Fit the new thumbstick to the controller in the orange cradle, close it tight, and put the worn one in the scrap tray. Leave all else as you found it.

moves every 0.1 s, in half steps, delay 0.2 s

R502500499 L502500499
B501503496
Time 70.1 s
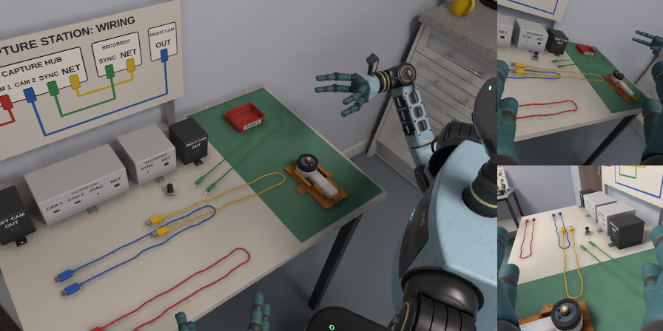C546 R574665476409507459460513591112t519434631i519566631m481566631r481434631e655708447 L508662321490507599592461512112t519566631i519434631m481434631r481566631e569708280

B504512486
R501498497 B508525473
L496502493 B513536461
B517546450
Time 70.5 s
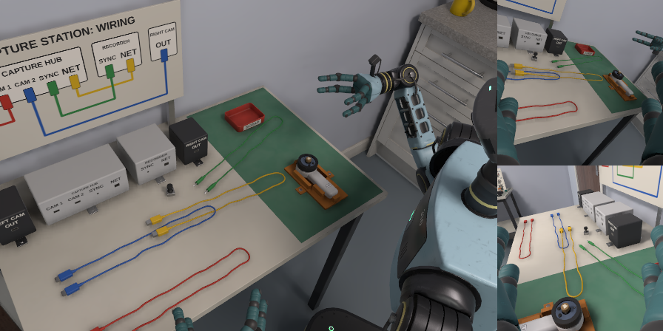C546 R576666476408507462463514592112t519434631i519566631m481566631r481434631e655708445 L505661322493507599592462509112t519566631i519434631m481434631r481566631e567708279

B520553441
B521557436
B522559434
B522558435
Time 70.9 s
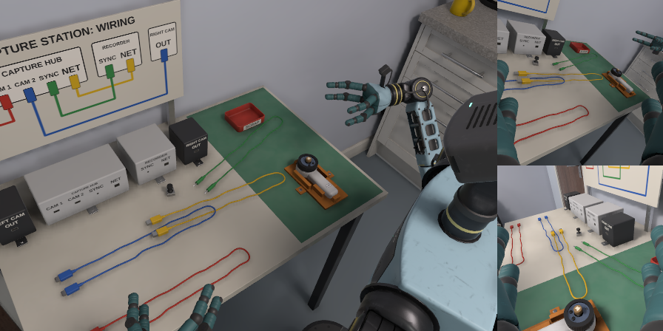C546 R578665467403507476478513597112t519434631i519566631m481566631r481434631e653708427 L484662326509507599592461495112t519566631i519434631m481434631r481566631e542708275

B521555438
B519549445
B515541454
B511531466
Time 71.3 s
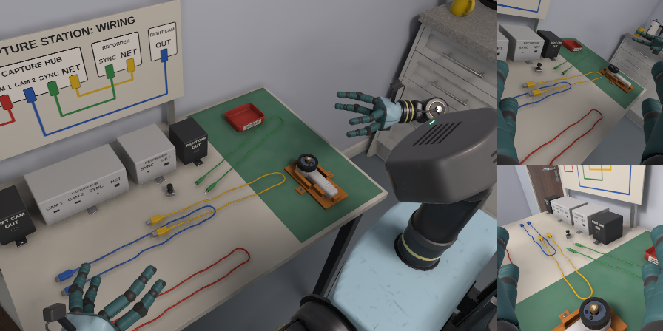C546 R580665458400507493494513599112t519434631i519566631m481566631r481434631e646708402 L464662335526507596590461479112t519566631i519434631m481434631r481566631e508708275

B507519478
B503508491
hold
hold
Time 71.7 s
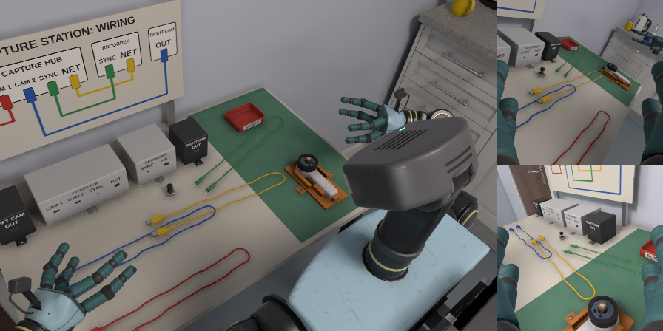C546 R580665452400507504505513599112t519434631i519566631m481566631r481434631e640708390 L451662342536507593587461469112t519566631i519434631m481434631r481566631e489708278

hold
hold
hold
hold
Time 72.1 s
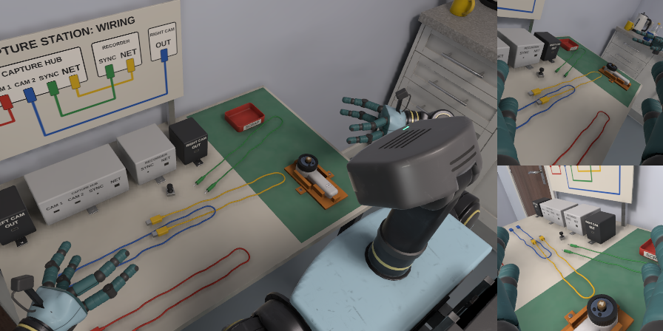C546 R581665452400507504505514599112t519434631i519566631m481566631r481434631e640708390 L452662343536507593587461469112t519566631i519434631m481434631r481566631e488708278

hold
R500502500491500497500t500507500i500493500m500493500r500507500
R497504499477502494500t500512500i500488500m500488500r500512500
R494510499455506487500t500511500i500489500m500489500r500511500
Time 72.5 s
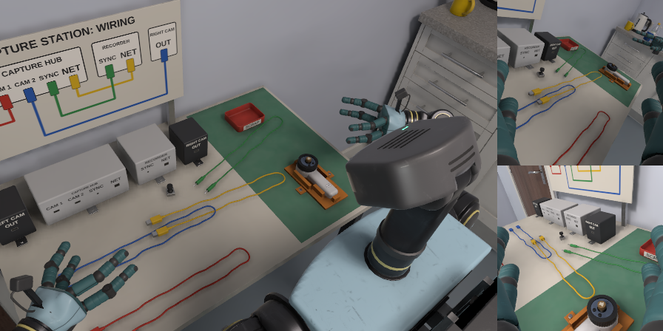C546 R581665452400507504505514599112t519434631i519565631m481565631r481435631e640708390 L452662343536507593587461469112t519566631i519434631m481434631r481566631e488708278

R491514501435510481500t500511499i500489499m500489499r500511499
R488518501413516474500t500511500i500489500m500489500r500511500
R485522503397524468500t500511500i500489500m500489500r500511500
R482526502387532465500t500510500i500488500m500488500r500512500
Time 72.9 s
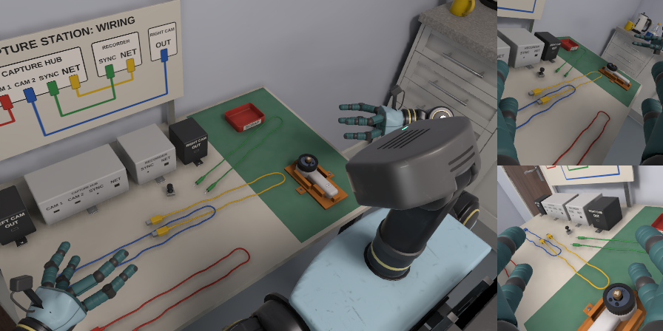C546 R580667452401514504509533594089t519448631i519553631m481553631r481447631e643706390 L452662343536507593587461469112t519566631i519434631m481434631r481566631e488708278

R481528503385540464500t500507500i500489500m500489500r500511500
R482528502385548464500i500497500m500497500r500503500
R481526503387556465500t500509499i500488499m500488499r500512499
R481526503389562464500t500501500i500500499m500500499r500500499
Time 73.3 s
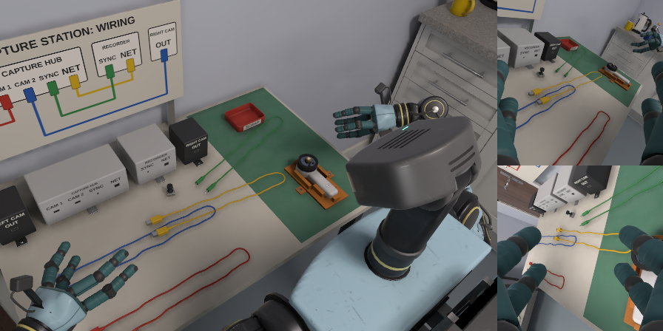C546 R577672453408538504535580549061t519461631i519538631m481538631r481462631e653697395 L452662343536507593587461469112t519566631i519434631m481434631r481566631e488708278

R481528503393568463500t500498500i500501500m500501500r500499500
R481528503398576463500
R481528503402582462500
R481528503409588462500
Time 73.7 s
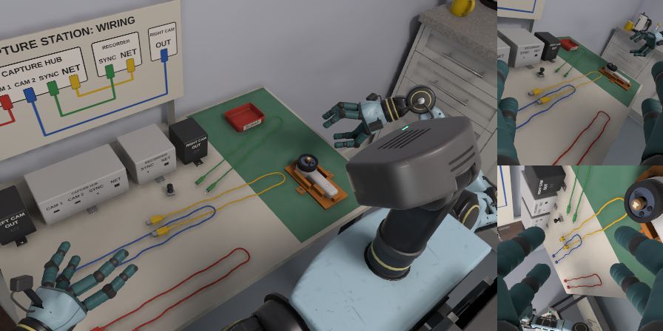C546 R574677454420559503558579479057t519463631i519536631m481536631r481464631e660686401 L452662343536507593587461469112t519566631i519434631m481434631r481566631e488708278

R481528503414592461500i500501500m500501500r500499500
R481528503421596461500
R481528503427602462500
R481528503433606461500
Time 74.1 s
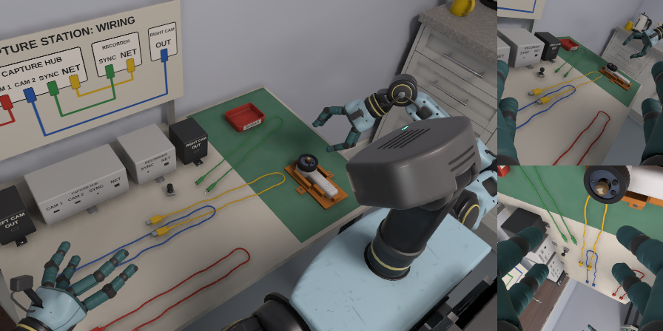C546 R571683455437577503545540420059t519462631i519538631m481538631r481462631e663671410 L452662343536507593587461469112t519566631i519434631m481434631r481566631e488708278

R481528503438610462500
R478528503446614462500e444344545
R479528504453618462500e424358541
R479532502460618462500e412378537
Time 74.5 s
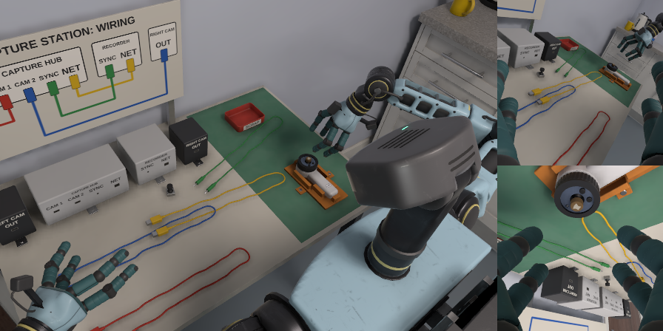C546 R568688456458591502494499400059t519462631i519538631m481538631r481462631e660649419 L452662343536507593587461469112t519566631i519434631m481434631r481566631e488708278

R482536502467616462500
R486540500476608463500
R490542499483598468500
R494538499491582472500
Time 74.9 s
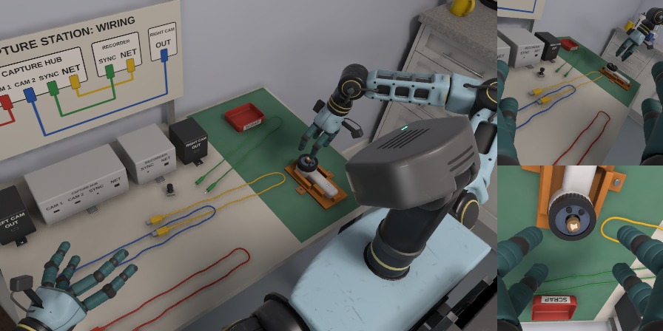C546 R565693456478597501439487422060t519462631i519538631m481538631r481462631e647627426 L452662343536507593587461469112t519566631i519434631m481434631r481566631e488708278

R499534498496566479500
R502524499497546485500
R502518499499532491500
hold
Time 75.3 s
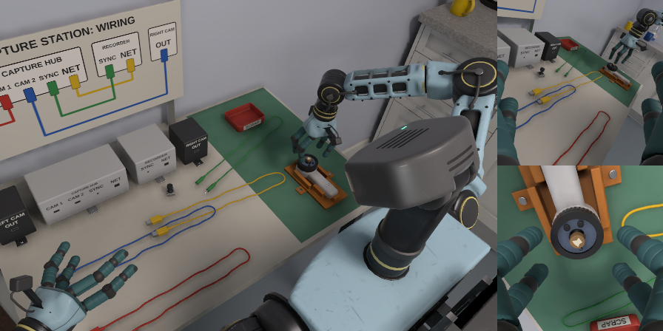C546 R564700456497600500406497465060t519462631i519538631m481538631r481462631e633618429 L452662343536507593587461469112t519566631i519434631m481434631r481566631e488708278

R502504499501508497500
hold
hold
hold
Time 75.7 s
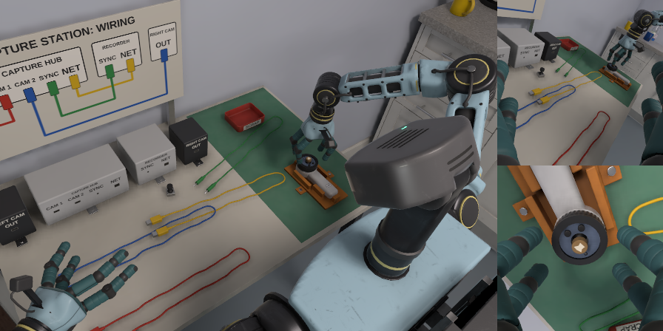C546 R564702457500600500403500476060t519462631i519538631m481538631r481462631e629617429 L452662343536507593587461469112t519566631i519434631m481434631r481566631e488708278

hold
hold
hold
R502498496
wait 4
R503510501t500503500i500496500m500496500r500504500
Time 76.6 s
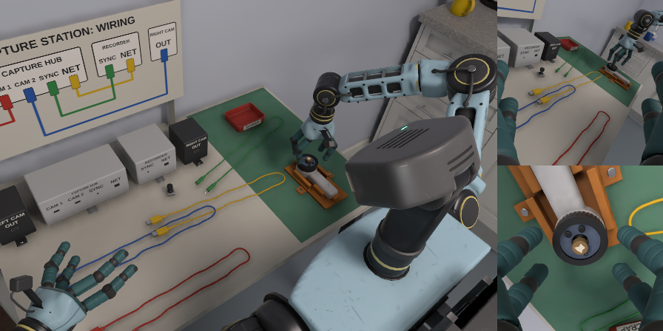C546 R564702456500600500403500475060t519462631i519538631m481538631r481462631e629616429 L452662343536507593587461469112t519566631i519434631m481434631r481566631e488708278

R501520502t500509499i500486498m500486498r500514498
R501530502t500505499i500493499m500493499r500507499e495514511
R501532502t500498500i500503500m500503500r500497500
R503532501i500507501m500507501
R503526501
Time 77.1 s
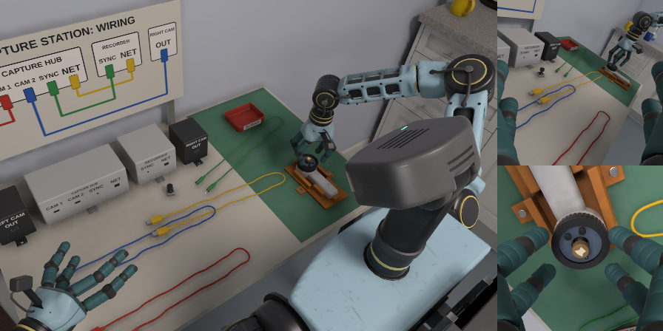C546 R564704457500600500403500475045t519468630i519529630m481529630r481471630e628617430 L452662343536507593587461469112t519566631i519434631m481434631r481566631e488708278

R502518499
Rr500499500
hold
Rt500506500i500494500m500494500r500506500
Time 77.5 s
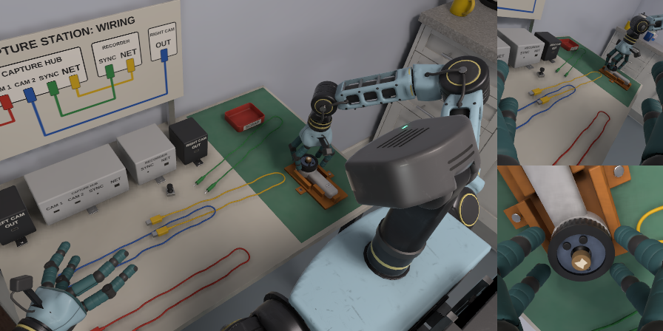C546 R564709457500600500403500476055t519464631i519536631m481536631r481464631e627619431 L452662343536507593587461469112t519566631i519434631m481434631r481566631e488708278

Rt500512500i500488500m500488500r500512500
Rt500512500i500488500m500488500r500512500
Rt500504499i500491498m500490498r500509498
Rt500514495i500475491m500473491r500526491
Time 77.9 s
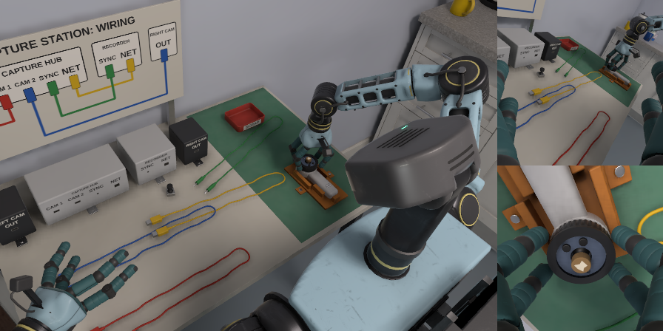C546 R564710457500600500403500476050t519467631i519533631m481533631r481467631e627619431 L452662343536507593587461469112t519566631i519434631m481434631r481566631e488708278

Rt500525490i500460481m500458480r500541481
R502498499500492500500t500527489i500459479m500457478r500543478
R502498499500456500500
R502498499500414500500r500542479
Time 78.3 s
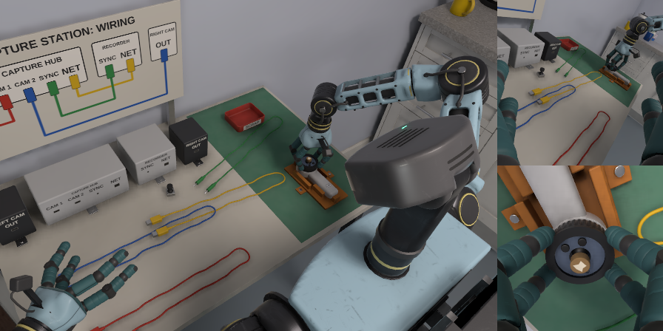C546 R564710457500600500403500475038t519473630i519527631m481529631r481471631e627619431 L452662343536507593587461469112t519566631i519434631m481434631r481566631e488708278

R502498499500382500500
R502498499500368500500e512524507
R502496499502362499500
R502498499502360499500
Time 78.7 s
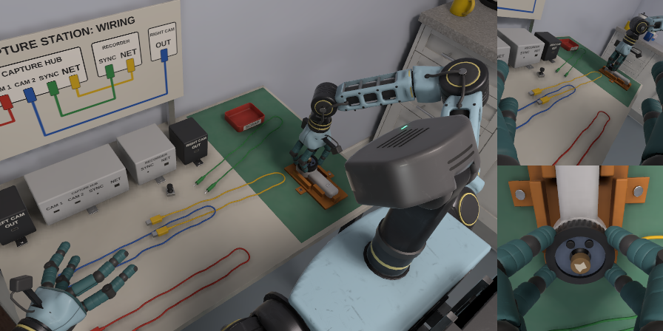C546 R564710457500600500425500434038t520474630i519527631m481529631r481472631e628621432 L452662343536507593587461469112t519566631i519434631m481434631r481566631e488708278

R502498499502360499500
R502498499500360500500
R502498499500360500500e509518503
R502498499500360500500
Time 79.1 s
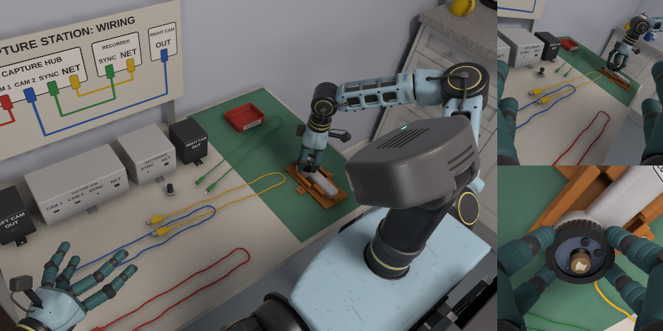C546 R564710457500600500483500401038t520474630i519527631m481529631r481472631e630624432 L452662343536507593587461469112t519566631i519434631m481434631r481566631e488708278

R502498499500360500500
R502498499500360500500
R502498499501360502500
R502498499501360502500e509516503
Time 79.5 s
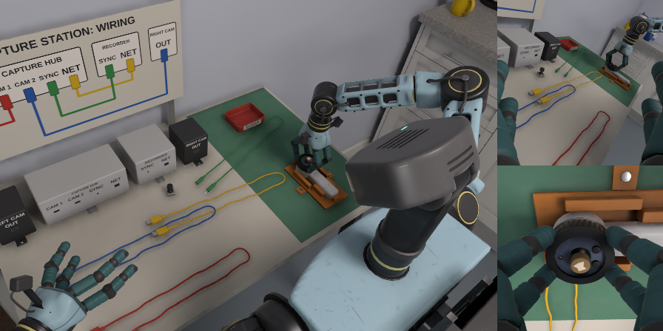C546 R564709457500600500566500425037t520474630i519527631m481528631r481471631e631626433 L452662343536507593587461469112t519566631i519434631m481434631r481566631e488708278

R501498497501360502500e506506501
R503498498503360501500
R503498498503360501500
R503498498501360502500
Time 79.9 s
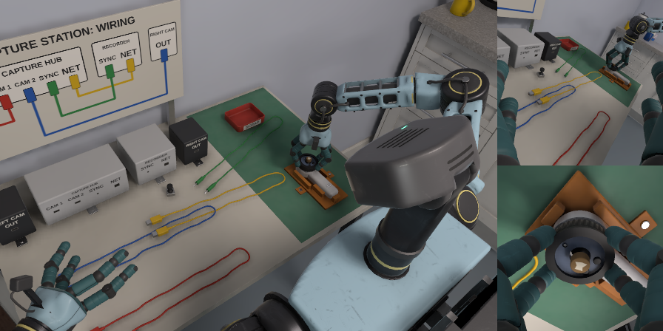C546 R564709457500600499600500494037t520473630i519527631m481528631r481471631e632628433 L452662343536507593587461469112t519566631i519434631m481434631r481566631e488708278

R503500498501360502500
R502500496500360500500e497498499
R502500496500360500500
R502498496500360500500
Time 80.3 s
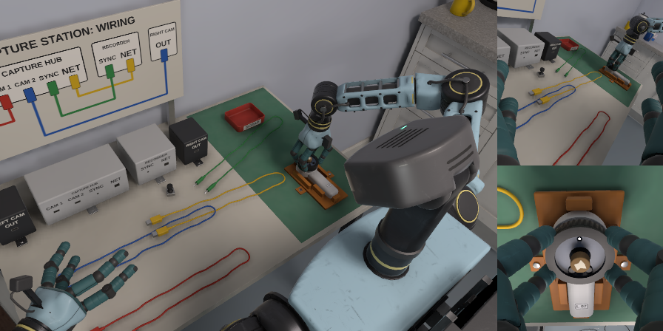C546 R564709457500600500574500567038t520473630i519527631m481528631r481472631e632628433 L452662343536507593587461469112t519566631i519434631m481434631r481566631e488708278

R503498498500360500500
R503498498500360500500
R503498498500360500500e497496499
R501498497500364500500
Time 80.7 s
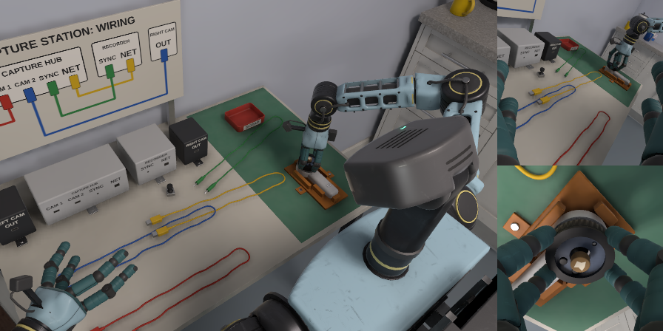C546 R564709457500600500505500600037t520474630i519527631m481528631r481472631e632628433 L452662343536507593587461469112t519566631i519434631m481434631r481566631e488708278

R501498497500382500500t498524491i501459479m501458478r501542479
R501498497500406500500t499519494i501468486m501466486r501533486
R502498499500440500500t500507498i500488497m500488497r500512497
Rt500499500i500501500m500501500r500499500
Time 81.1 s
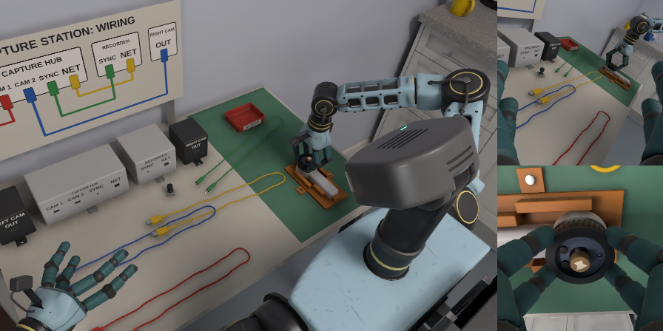C546 R564709457500600501437499578038t519473630i519527631m481529631r481471631e632628433 L452662343536507593587461469112t519566631i519434631m481434631r481566631e488708278

Rt500497500i500503500m500503500r500497500
Rt500496500i500504500m500504500r500496500
R502498499t500493501i500507500m500506500r500494500
Rt499493501
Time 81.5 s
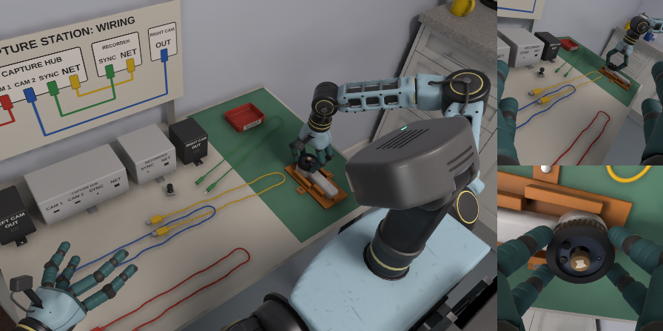C546 R564709457500600501423499564044t520470630i519531631m481532631r481468631e633628433 L452662343536507593587461469112t519566631i519434631m481434631r481566631e488708278

Rt499496501i500504500m500503500r500497500
R502498499500506500500i500501500m500501500
R502498499498544501500
R502498499498586501500
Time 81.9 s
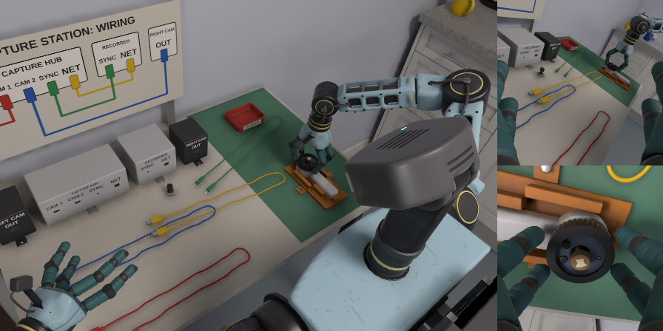C546 R564709457500600501423499564056t519464631i519536631m481536631r481464631e633628433 L452662343536507593587461469112t519566631i519434631m481434631r481566631e488708278

R502500499500618500500
R502500499500632500500
R502500499500638500500
R501498497500640500500
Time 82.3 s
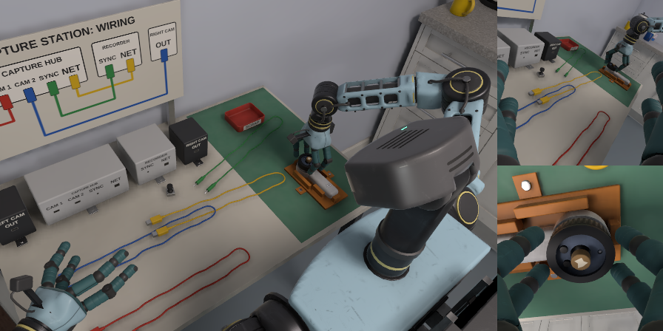C546 R564709457500600500452500588056t519464631i519536631m481536631r481464631e632627433 L452662343536507593587461469112t519566631i519434631m481434631r481566631e488708278

R502498499500640500500
R502498499500640500500
R502500499500640500500e493488497
R502498499500640500500
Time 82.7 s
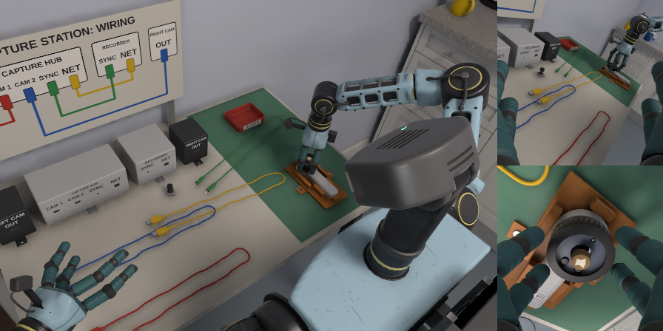C546 R564709457500600500537500593056t519464631i519536631m481536631r481464631e630624432 L452662343536507593587461469112t519566631i519434631m481434631r481566631e488708278

R502500499500640500500
R502498499501640502500
R502498499500640500500
R501498497500640500500
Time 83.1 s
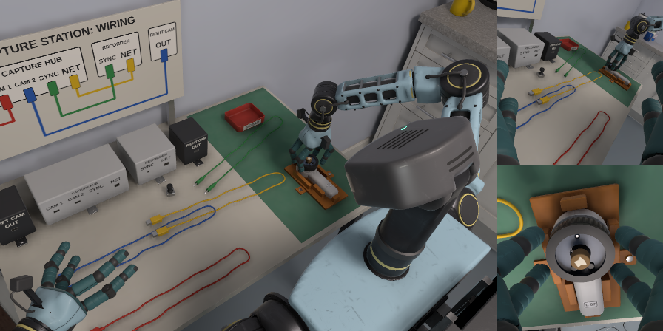C546 R564709457500600500588500548056t519464631i519536631m481536631r481464631e629621432 L452662343536507593587461469112t519566631i519434631m481434631r481566631e488708278

R502500499500640500500
R502498499500640500500
R502498499500640500500e489488498
R502498499500640500500e494494499
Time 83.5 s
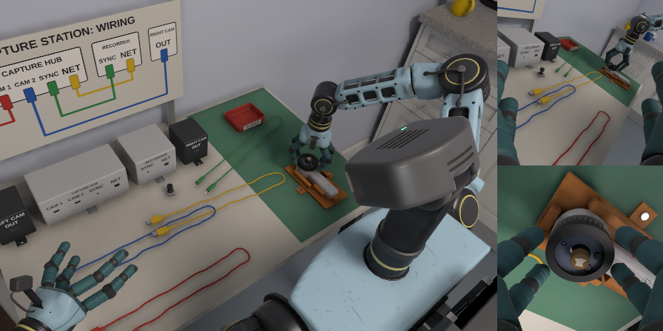C546 R564709457500600500592500462056t519464631i519536631m481536631r481464631e626617430 L452662343536507593587461469112t519566631i519434631m481434631r481566631e488708278

R502500499500640500500e496498501
R502500499500640500500e498500501
R502500499500640500500e497498499
R501500497500640500500e501504502
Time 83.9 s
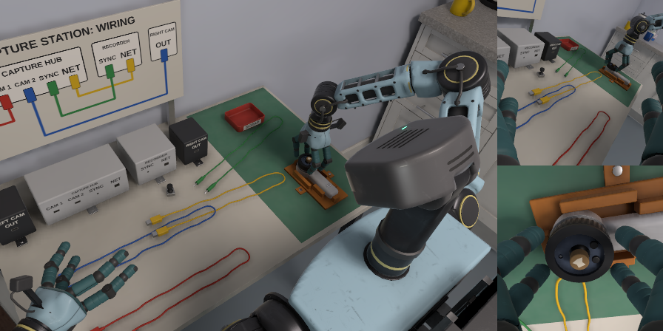C546 R564709457500600500547500412056t519464631i519536631m481536631r481464631e625615430 L452662343536507593587461469112t519566631i519434631m481434631r481566631e488708278

R502500499498640501500
R502498499498640501500e501504502
R502498499500638500500e497498499
R502498499500636500500e502506503
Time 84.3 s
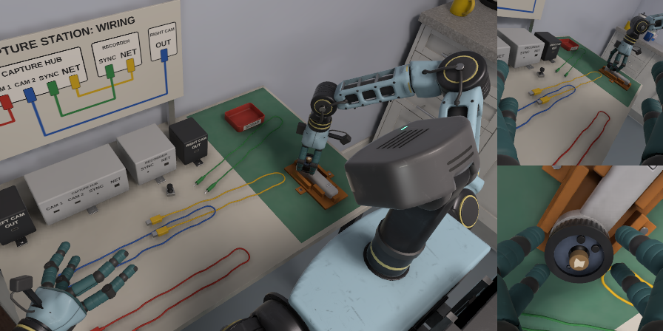C546 R564709457500600500461500408056t519464631i519536631m481536631r481464631e625615430 L452662343536507593587461469112t519566631i519434631m481434631r481566631e488708278

R502500499500618500500
R502500499500594500500
R502500499500558500500
R502498499500530500500
